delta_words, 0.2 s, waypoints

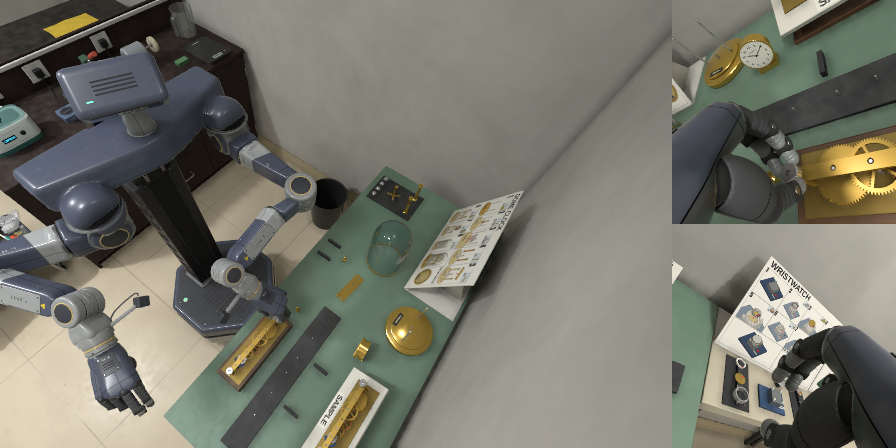R -369 850 71, 15 91 -37, 59 -39 -71, 34, tips 14 22 124, 24 71 125, 6 71 125, -10 40 66, -21 39 59. L -120 1020 305, 0 100 0, -96 0 29, 10, tips 20 -37 124, 24 -63 125, 6 -60 124, -10 -40 58, -21 -40 52. Base. Camera 1108, 6 85 53, 100 -7 0

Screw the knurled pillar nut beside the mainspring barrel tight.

R left 1 near 1 tipaway 0 open 1t500500500i500500500m500500500r500500500l500500500 L up 1 near 1 cw 17 close 10t496473487i498516494m500510495r499499499l500500500 B500500500
